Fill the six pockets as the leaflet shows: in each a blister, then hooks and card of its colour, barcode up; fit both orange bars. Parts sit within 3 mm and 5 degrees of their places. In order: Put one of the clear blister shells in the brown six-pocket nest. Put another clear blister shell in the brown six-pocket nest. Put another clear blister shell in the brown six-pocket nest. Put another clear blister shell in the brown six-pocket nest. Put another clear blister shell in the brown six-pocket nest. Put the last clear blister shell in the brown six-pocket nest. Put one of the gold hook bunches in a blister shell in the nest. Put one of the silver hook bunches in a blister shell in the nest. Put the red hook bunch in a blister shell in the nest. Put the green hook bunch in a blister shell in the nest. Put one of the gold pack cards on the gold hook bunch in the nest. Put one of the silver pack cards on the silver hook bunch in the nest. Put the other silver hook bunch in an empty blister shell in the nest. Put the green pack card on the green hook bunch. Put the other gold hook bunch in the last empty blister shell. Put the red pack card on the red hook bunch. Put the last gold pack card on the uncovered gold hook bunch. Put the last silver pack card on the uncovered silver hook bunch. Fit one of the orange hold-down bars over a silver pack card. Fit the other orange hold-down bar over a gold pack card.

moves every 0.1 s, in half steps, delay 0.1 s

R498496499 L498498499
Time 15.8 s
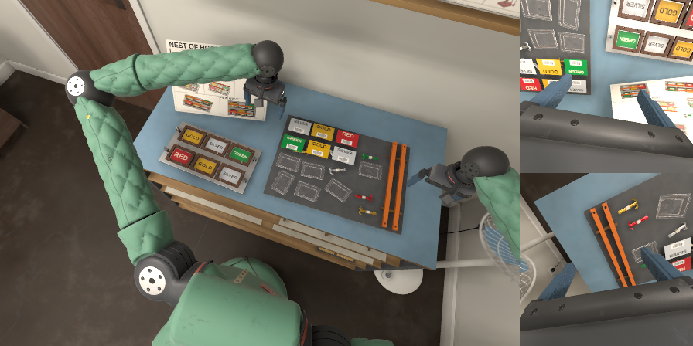C568 R636691312500600500411500546110e675655193 L506679381500600500411500546110e382644369

B498503505
B493511519
B487521536
B482529550
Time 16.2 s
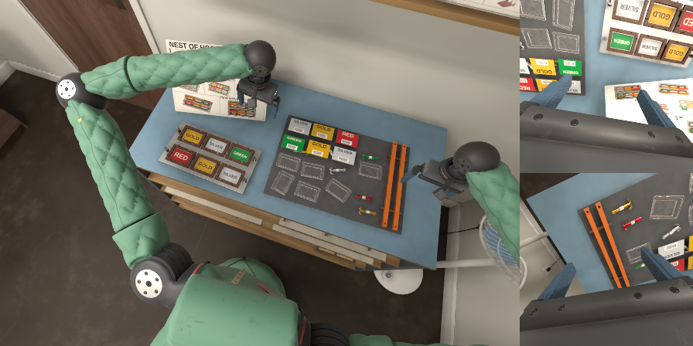C568 R630691318499600500409499542110e673655198 L497679381499600500409499542110e376644366

B478534559
B476537563
B478535561
B482529551
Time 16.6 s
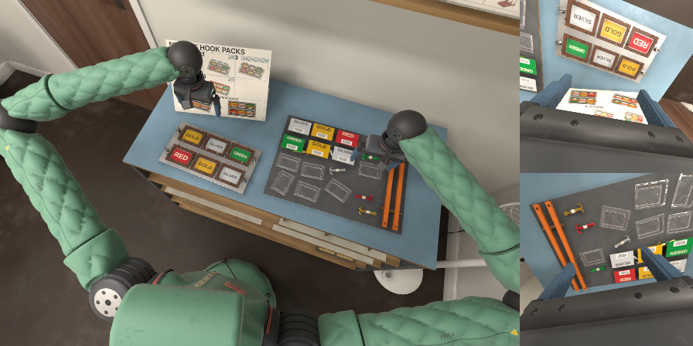C568 R585690341500600500403500524110e651655234 L442679378500600500403500524110e325644338

B487521536
B494510518
hold
hold
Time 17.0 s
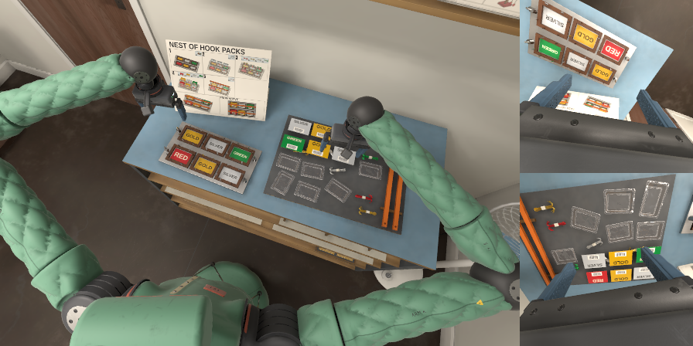C568 R570690347500600500402500517110e643656245 L426679375500600500402500517110e312644328

hold
hold
hold
hold
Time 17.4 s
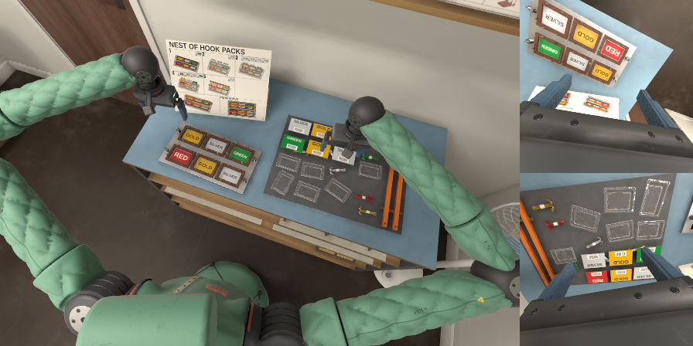C568 R570690347500600500401500517110e643655246 L426679375500600500401500517110e311644327

hold
hold
hold
E499500
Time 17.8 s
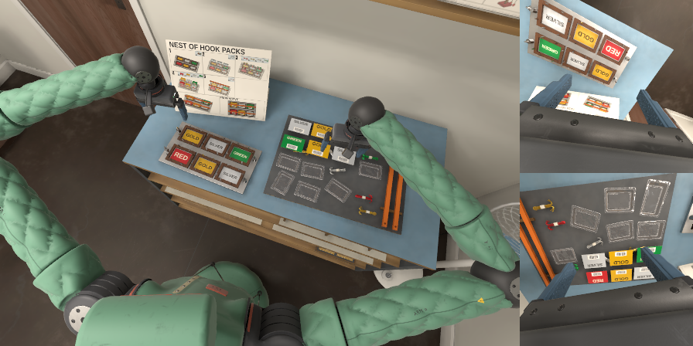C568 R571691347500600500402500517110e643655245 L426679375500600500401500517110e311644327

E484495
E456486
E426476
E408470
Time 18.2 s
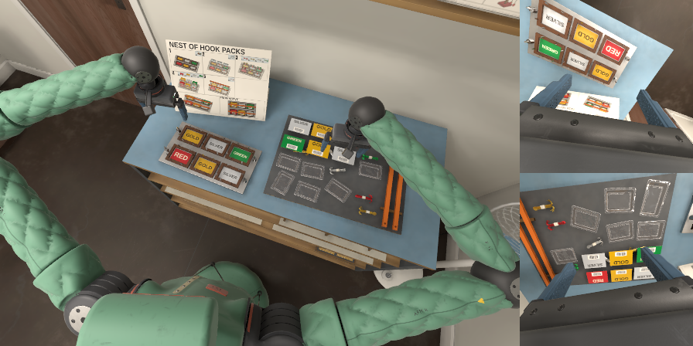C568 R571690347500600500402500517110e643655245 L426679375500600500401500517110e311644327

E412471
E435479
hold
hold
